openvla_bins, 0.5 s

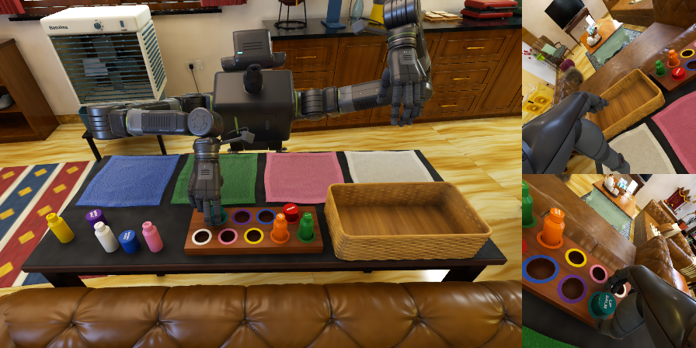R -115 95 699, 1 77 64, 0 64 -77, 52, tips 15 13 124, 24 80 125, 6 81 125, -10 40 65, -21 39 59. L 318 -161 678, 2 77 64, -1 -64 77, 96, tips 15 12 123, 21 -106 124, 4 -106 125, -13 -107 122, -28 -104 102. Base. Camera 572, -2 -77 -64

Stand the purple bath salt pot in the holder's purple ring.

128 111 114 128 128 128 138 128 128 128 128 128 128 128 128 128 128 128 128 128 128 128 128 128 128 128 128 128 255 128 128 128 128 128 128 128 128 128 128 128 128 128 128 128 128 128 128
